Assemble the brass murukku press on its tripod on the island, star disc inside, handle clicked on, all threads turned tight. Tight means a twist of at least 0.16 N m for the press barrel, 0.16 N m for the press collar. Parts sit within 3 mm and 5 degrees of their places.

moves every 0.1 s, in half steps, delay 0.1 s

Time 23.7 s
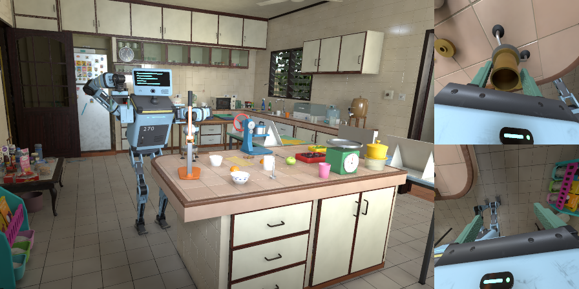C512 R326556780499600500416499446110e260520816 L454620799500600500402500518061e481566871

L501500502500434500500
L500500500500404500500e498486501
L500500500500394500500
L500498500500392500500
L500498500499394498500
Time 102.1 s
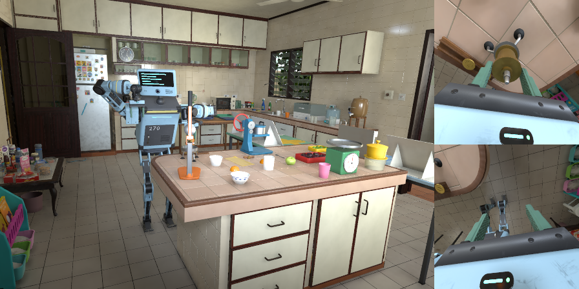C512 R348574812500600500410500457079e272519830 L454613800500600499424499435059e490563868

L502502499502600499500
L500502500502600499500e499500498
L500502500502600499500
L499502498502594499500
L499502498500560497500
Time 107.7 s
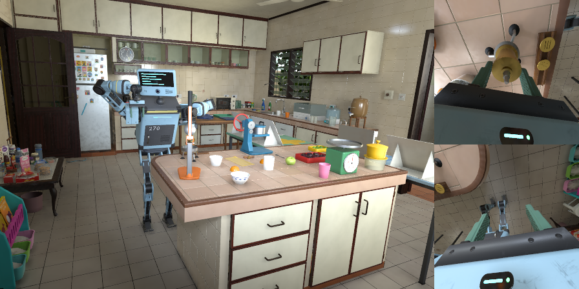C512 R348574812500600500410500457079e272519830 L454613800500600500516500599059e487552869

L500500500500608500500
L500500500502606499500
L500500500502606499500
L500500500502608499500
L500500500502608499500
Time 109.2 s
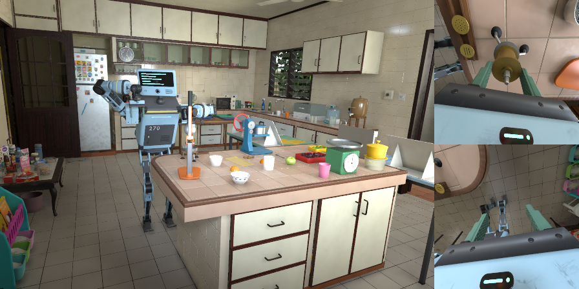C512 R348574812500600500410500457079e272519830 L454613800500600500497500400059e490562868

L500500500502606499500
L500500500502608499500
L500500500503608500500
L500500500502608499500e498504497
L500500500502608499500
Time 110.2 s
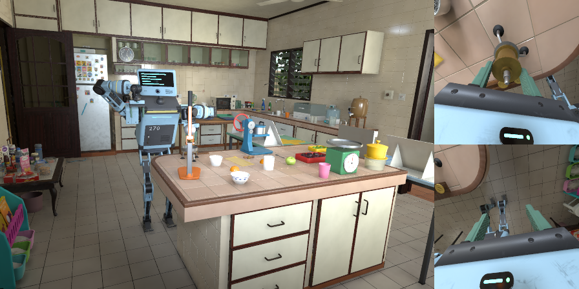C512 R348574812500600500410500457079e272518830 L454613800500600500405500532059e490565867

hold
hold
L500500500500500500510
hold
hold
hold
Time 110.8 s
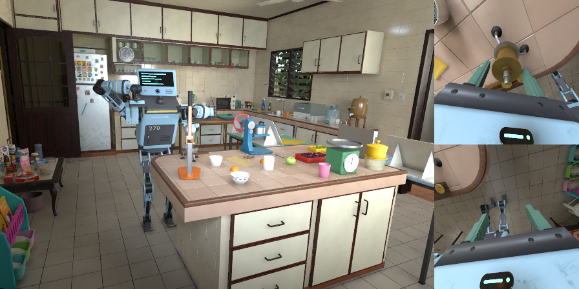C512 R348574812500600500410500457079e272519830 L454613800500600500406500533069e490565867

L500500500500476500500
L500500500499432498500
L500500500499402498500
L500500500500394500500
L500500500500394500500
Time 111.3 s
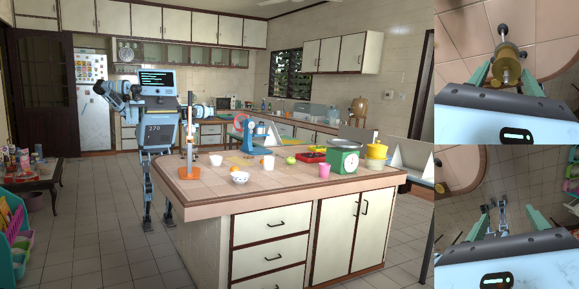C512 R348574812500600500410500457079e272519830 L454613800500600500402500482069e490564867

L500500500500394500500e500490500
L500500500500392500500
L500500500498392501500
L500500500497392500500e498488501
L502500499499392498500
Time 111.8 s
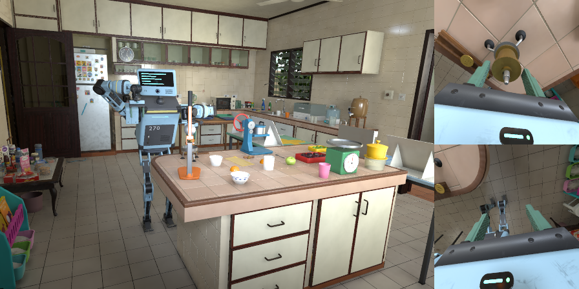C512 R348574812500600500410500457079e272519830 L454613800500600500462500407069e490562868

L500500500500394500500
L500500500500394500500
L500500500500392500500e497484502
L500500500498392501500
L500498500500392500500
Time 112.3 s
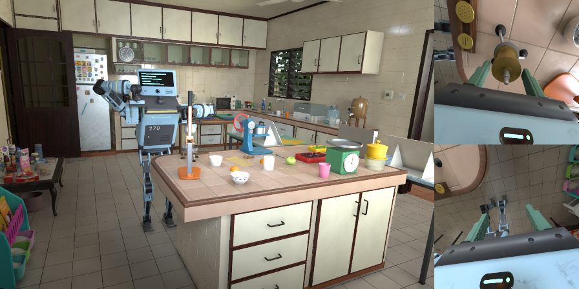C512 R348574812500600500410500457079e272519830 L454613800500600500549500413069e489560868

L500498500500394500500
L500500500499394498500
L500500500499392498500
L500500500500392500500e498486504
L500500500500394500500
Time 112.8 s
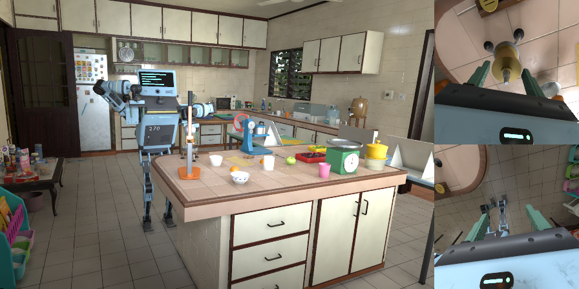C512 R348574812500600500410500457079e272519830 L454613800500600500600500505069e489556868

L500500500499394498500
L500500500500392500500
L500498500498392501500e495480504
L500500500499394498500
L500500500500394500500
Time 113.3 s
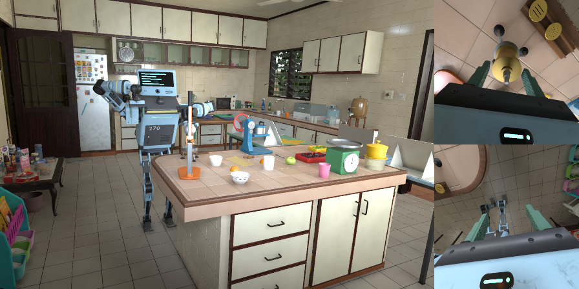C512 R348574812500600500410500457079e272519830 L454613800500600500550500587069e487552869

L500500500500392500500
L501500502500392500500
L500500500500394500500
L500500500500418500500
L500498500500460500500
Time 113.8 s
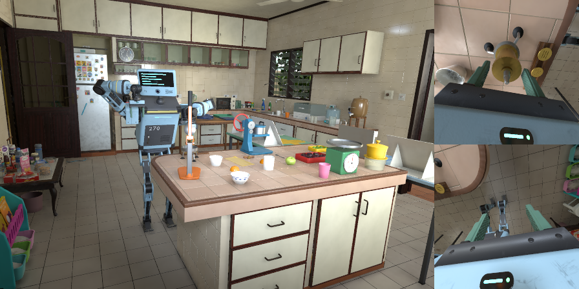C512 R348574812500600500410500457079e272519830 L454613800500600500456500590069e486549869

hold
L500500500500498500500
L500500500500500500492
hold
L500500500500500500492
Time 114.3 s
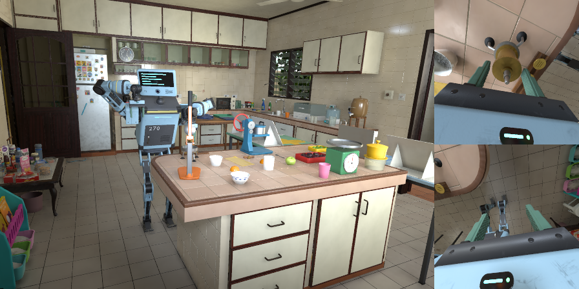C512 R348574812500600500410500457079e272519830 L454613800500600500447500585061e486549869

hold
L502500499500500500492
hold
L502500499500524500500
L502502499500568500500e502504499
L502502499500596500500
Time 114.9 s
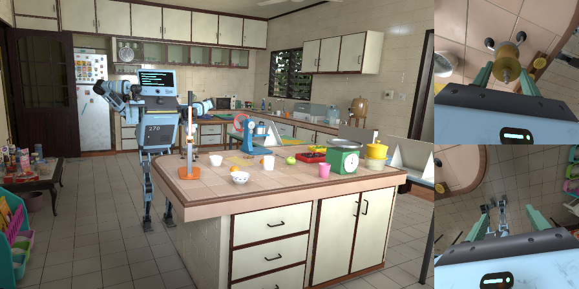C512 R348574812500600500410500457079e272519830 L454613800500600500459500591058e486549869

L500502500500606500500
L500502500500608500500
L500502500500608500500
L500502500500608500500
L500502500500606500500
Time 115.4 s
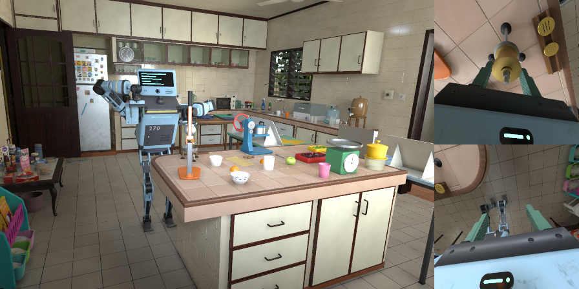C512 R348574812500600500410500457079e272519830 L454613800500600500545500589058e488553869

L500502500502606499500e502508499
L500502500502608499500
L500502500502608499500
L500502500502608499500
L500502500502608499500
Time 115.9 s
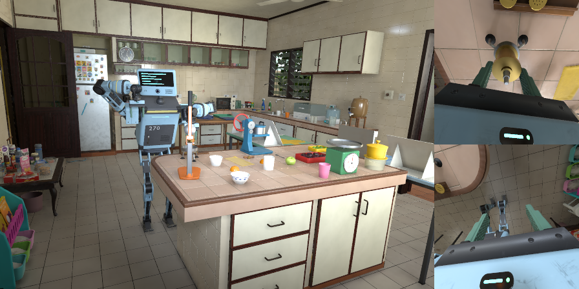C512 R348574812500600500410500457079e272519830 L454613800500600499600500501058e489557868

L500502500502608499500e500510497
L500502500502606499500
L500502500502606499500
L500502500502608499500
L500502500502608499500e498502497
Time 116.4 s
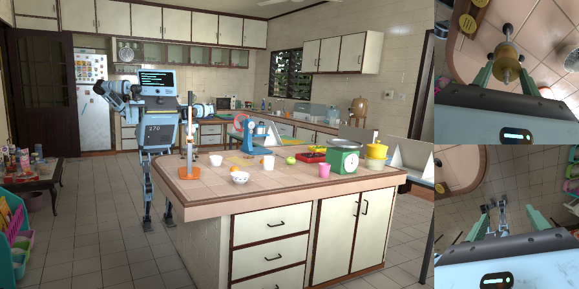C512 R348574812500600500410500457079e272519830 L454613800500600500555500416058e490561868

L500502500500608500500
L500502500500608500500
L500502500502608499500
L500502500502608499500
L500502500502606499500
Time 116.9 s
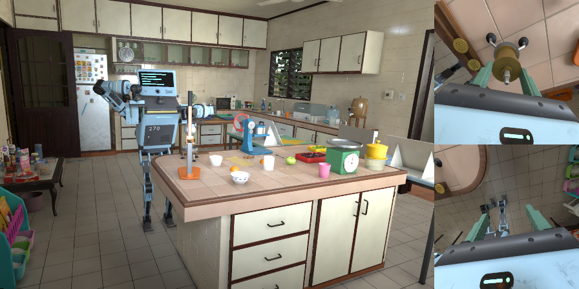C512 R348574812500600500410500457079e272519830 L454613800500600499459500409058e490563868

L500502500502606499500e500504497
L500502500502608499500
L500502500502608499500
L500502500502608499500
L500502500502608499500
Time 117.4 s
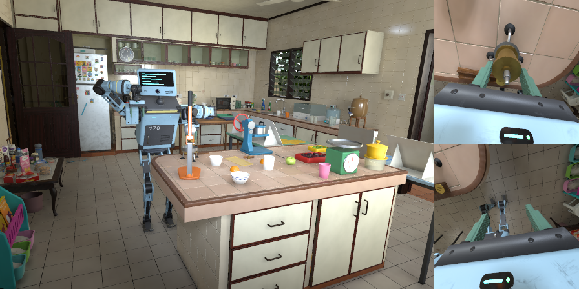C512 R348574812500600500410500457079e272519830 L454613800500600499403500476058e490565868

L500502500502584499500e496500495
L500502500502540499500
hold
hold
L500502500502500499511
